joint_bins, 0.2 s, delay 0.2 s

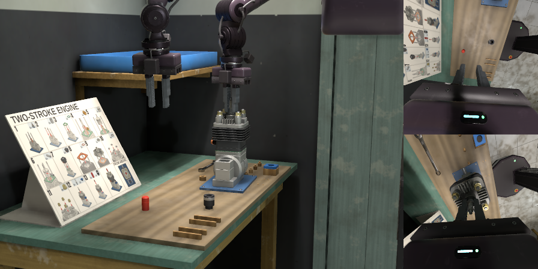R joints 95 48 -119 105 -64 -3 -110, 444 -230 240, 0 0 -100, -97 26 0, 15. L joints 102 28 -119 90 -60 13 -114, 522 118 293, 1 -11 -99, -100 -5 0, 26. Torso joints 920. Base. Camera -92 1473 475, 34 -92 -17, -94 -35 0

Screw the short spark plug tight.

121 130 138 127 123 124 208 22 128 128 128 128 128 128 128 61 128 128 128 128
